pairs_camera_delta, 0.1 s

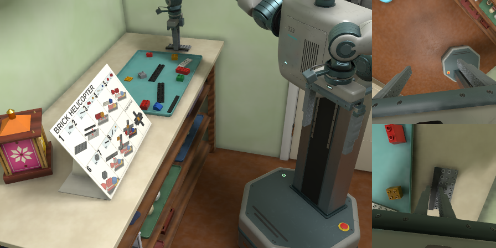R -49 -416 2131, 5 80 60, 30 -58 76, 21. L 363 27 1027, 5 80 60, -51 -49 70, 128. Base. Camera 1757, -5 -80 -60

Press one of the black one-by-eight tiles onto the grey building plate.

R: position x=+0 y=+1 z=+0 rotation rx=+0.1 ry=+0.1 rz=+0.0 grip=+9 | L: position x=+0 y=+0 z=+0 rotation rx=+0.0 ry=+0.0 rz=+0.1 | base forward=+0 left=+0 turn_left=+0.0
